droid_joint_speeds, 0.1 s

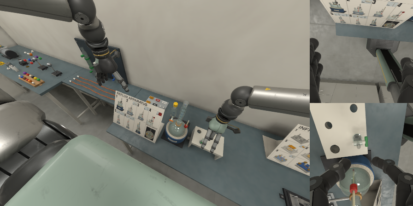R joints 107 26 -127 105 -59 13 -12, 483 -145 245, -9 1 -100, -100 3 9, 33, tips 0 -26 145, 23 103 129, 0 25 147, -23 103 129. L joints -4 133 10 124 -65 37 -132, 398 393 488, 0 0 -100, 0 -100 0, 126, tips 0 76 145, 23 -74 147, 0 -74 147, -23 -74 147. Torso joints 927. Base. Camera 124 34 828, 57 28 -77, 43 -90 0

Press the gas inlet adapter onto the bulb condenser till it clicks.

[-0.33, -0.08, -0.11, -0.21, 0.17, -0.22, -0.13, 0.74, 0.000, 0.000, 0.000, 0.000, 0.000, 0.000, 0.000, 0.000, 0.000, 0.000, 0.000, 0.000, 0.01, 0.00, 0.00, 0.01, 0.00, 0.00, 0.00, 0.00, 0.000, 0.000, 0.000, 0.000, 0.000, 0.000, 0.000, 0.000, 0.000, 0.000, 0.000, 0.000, 0.000, 0.000, 0.000, 0.00]
